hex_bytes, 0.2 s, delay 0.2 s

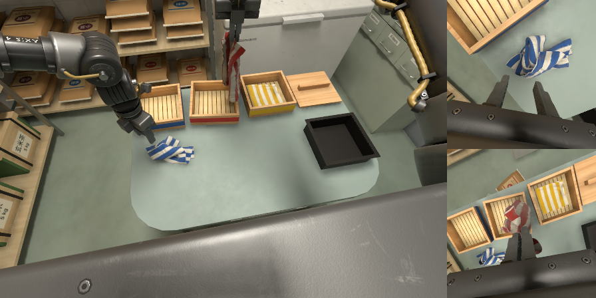R 33 366 586, -1 98 18, 100 0 4, 3. L -252 561 366, 0 100 0, 82 0 -57, 45. Camera 682, 0 87 49, 100 0 0

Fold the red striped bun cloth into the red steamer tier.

8067B4804800800800FD480080080080080080097D
